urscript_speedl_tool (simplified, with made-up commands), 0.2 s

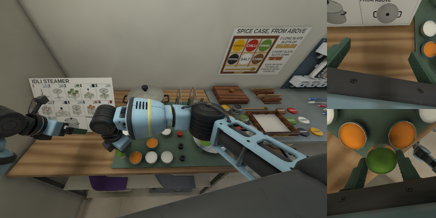R -179 484 231, 0 100 0, 85 0 -53, 54. L -390 410 291, 12 86 49, 97 0 -23, 110. Base. Head -12 45. Camera 573, 0 71 71, 100 0 0

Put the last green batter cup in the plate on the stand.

right: speedl(in_tool([0.200, 0.120, -0.017, 0.01, 0.01, -0.30]), a=5)
right: rq_move(153)
left: speedl(in_tool([0.000, 0.000, 0.000, 0.00, 0.00, 0.00]), a=5)
left: rq_move(0)
set_base([0.000, 0.000, 0.00])
set_head([0.00, 0.00])
